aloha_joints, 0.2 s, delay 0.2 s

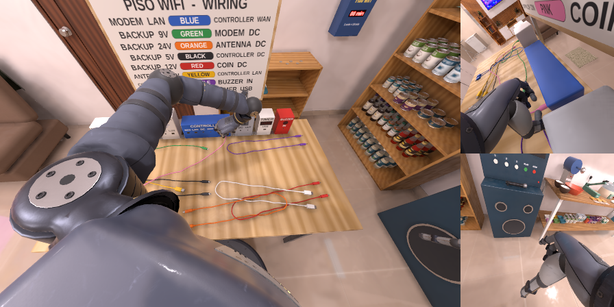R joints 95 78 -113 128 -138 92 -34, 451 -421 162, 34 3 -94, 10 -100 0, 72, tips 15 -12 123, 15 106 124, 6 43 74, -10 40 66, -21 39 60. L joints 83 37 -111 77 -105 99 -6, 542 351 59, 14 11 -98, 61 -79 0, 11, tips 16 -29 106, 17 -67 108, 7 -44 69, -10 -41 61, -22 -40 55. Torso joints 721. Base. Head 33 54. Camera 111 40 623, 49 32 -81, 55 -83 0
[1.455, 0.642, -1.941, 1.344, -1.827, 1.735, -0.098, 0.12, 0.016, -0.029, 0.106, 0.017, -0.067, 0.108, 0.007, -0.044, 0.069, -0.010, -0.041, 0.061, -0.022, -0.040, 0.055, 1.665, 1.363, -1.972, 2.232, -2.414, 1.611, -0.588, 0.75, 0.015, -0.012, 0.123, 0.015, 0.106, 0.124, 0.006, 0.043, 0.074, -0.010, 0.040, 0.066, -0.021, 0.039, 0.060, 0.721, 0.000, 0.000, 0.000, 0.583, 0.948]

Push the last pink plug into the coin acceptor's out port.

[1.534, 0.768, -1.987, 1.646, -1.945, 1.721, -0.189, 0.12, 0.017, -0.029, 0.107, 0.017, -0.066, 0.108, 0.007, -0.043, 0.074, -0.010, -0.040, 0.065, -0.022, -0.040, 0.058, 1.665, 1.362, -1.972, 2.231, -2.414, 1.611, -0.588, 0.75, 0.015, -0.012, 0.123, 0.016, 0.106, 0.124, 0.006, 0.043, 0.074, -0.010, 0.040, 0.066, -0.021, 0.039, 0.060, 0.721, 0.000, 0.000, 0.000, 0.583, 0.948]
